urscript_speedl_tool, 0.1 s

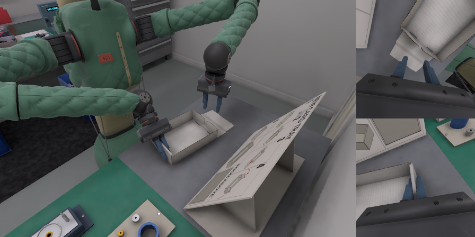R -48 563 457, 44 66 -61, -81 0 -59, 7. L 123 493 634, 1 100 0, -89 1 46, 41. Base. Camera 585, -1 66 76, 100 2 0

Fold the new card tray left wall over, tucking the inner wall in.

speedl(in_tool([0.019, 0.004, -0.010, 0.00, 0.00, 0.00]), a=5) # right
rq_move(238) # right
speedl(in_tool([-0.078, -0.054, 0.037, -0.04, -0.07, -0.73]), a=5) # left
rq_move(200) # left
set_base([0.000, 0.000, 0.00])
